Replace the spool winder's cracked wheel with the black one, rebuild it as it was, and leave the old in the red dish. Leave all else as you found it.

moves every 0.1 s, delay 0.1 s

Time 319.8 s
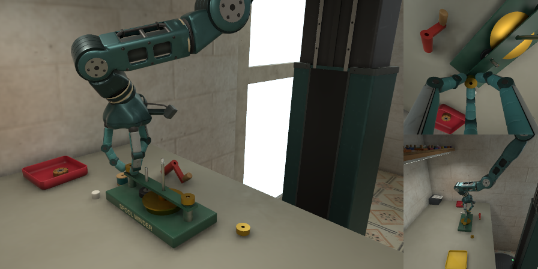C518 R461566402500600500449500414022t500481652i517510652m484509652e510487410

R499498500500471500500t500499500i501501500m499501500
R500499499499449500500t500498499i501501499m498501499
R501500499500438500500t500498499i502501499m497501499
R501500500500437501500t500497500m497502500
R501500500500437501500
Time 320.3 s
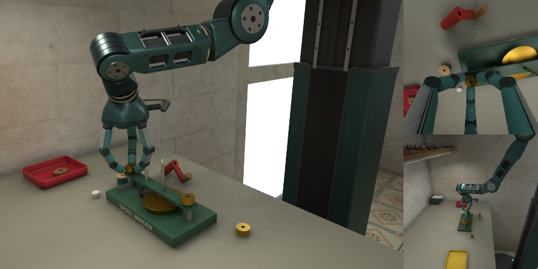C518 R461566402500600500528500404028t500478652i520511652m481511652e523493413

R501500501500437500500i501501501m498501501
R501501501500436500500t500499500
R500501501499439501500t500503500i498499501m503498500
R500500500499445501500t500504500i496498500m504497500
R500500500499450501500t500504500i496497500
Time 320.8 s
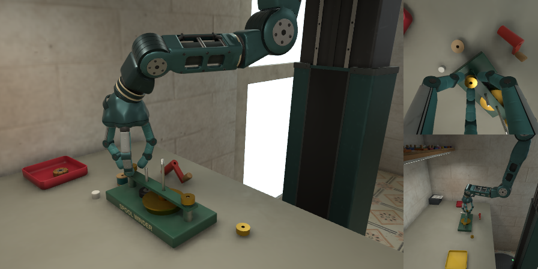C518 R461566402501600500599499487025t500480652i518511652m482510653e538498422

R500500500500462501500t500504500i495497500m504497500
R500502501500481501500t500504500m501500500
R500502501500504500500t500501500i499499499m502499499
R500502500500526499500t500503499i494497497m506496497
R500502500500540499500t500506497i491495495m511494495
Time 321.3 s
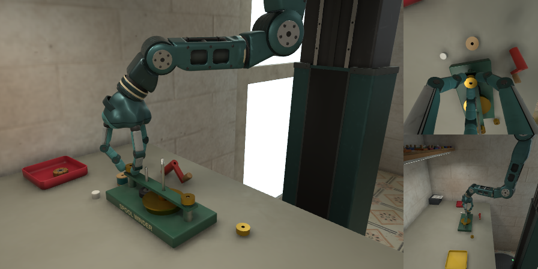C518 R461566402500600500599500490022t500481653i516509652m483510653e540498423

R500501500500550500500
R500501500500557500500
R499500500501562500500t500507497i492495496m510494495
R499500500501563500500t500508496i491495495m511493494
R499500500500564500500i490494495
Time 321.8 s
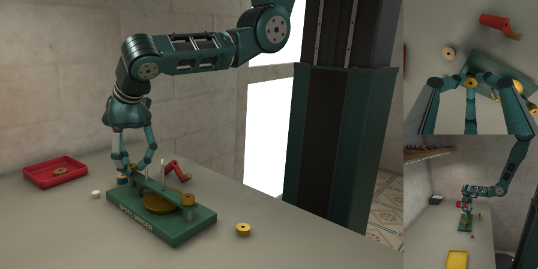C518 R461566402500600500543500410020t500482652i516509652m484509652e528495416

R499500500500564500500
R499500500500564499500
R500500500500562499500t500507497i491495496m510494495
R500499500500545499500t500503498i496498498m504497498
R500498500499521499500t500499500i501500500m499500500
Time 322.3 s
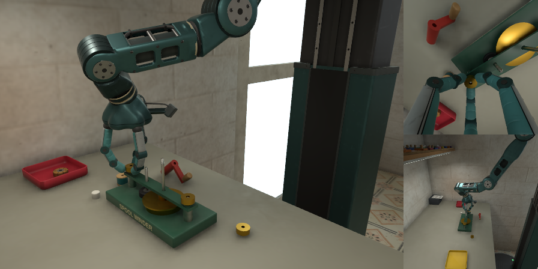C518 R461566402500600501451501413021t500481652i516509652m484509652e511487410

R500498500499488499500
R500499500499459500500t500499500i501501500m499501500
R500499500500442500500t500498500i501501500m498501500
R501500500500437500500t500497500i502501499m497502500
R500500500500437500500
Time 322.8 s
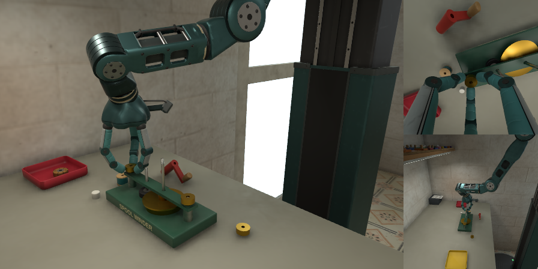C518 R461566402500600500517500401026t500478652i519511652m482511652e521492412

R501501500500437500500m498501500
R501500500499437501500t500499500i501501500m498501500
R501500500499437501500t500501500i501500501m501500500
R501500501499442501500t500504500i496497501m504498500
R500500500500448501500
